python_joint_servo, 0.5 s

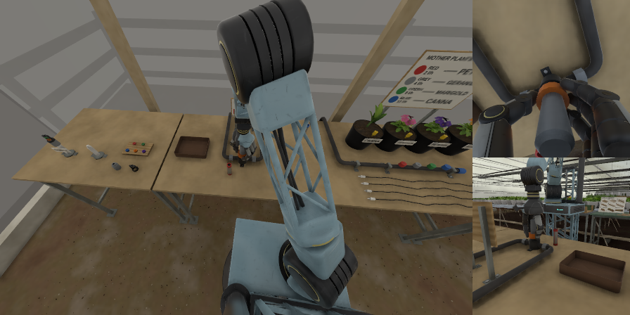R joints -46 33 -25 116 23 36 119, 581 251 80, -1 -1 -100, -40 -92 1, 51, tips 0 -35 175, 30 24 176, 0 39 179, -30 24 176. Torso joints 495. Camera 13 213 817, 58 8 -81, 13 -99 0
arm.servo_j([-0.804, 0.583, -0.436, 2.027, 0.402, 0.623, 2.082])
arm.gripper.move(0.051)
arm.move_thumb(0.000, -0.035, 0.175)
arm.move_index(0.030, 0.024, 0.176)
arm.move_middle(0.000, 0.039, 0.179)
arm.move_ring(-0.030, 0.024, 0.176)
torso.move(0.495)

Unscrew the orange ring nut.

arm.servo_j([-0.591, 0.539, -0.172, 2.040, 0.162, 0.577, 1.255])
arm.gripper.move(0.036)
arm.move_thumb(0.000, -0.008, 0.166)
arm.move_index(0.030, 0.018, 0.174)
arm.move_middle(0.000, 0.015, 0.173)
arm.move_ring(-0.030, 0.018, 0.174)
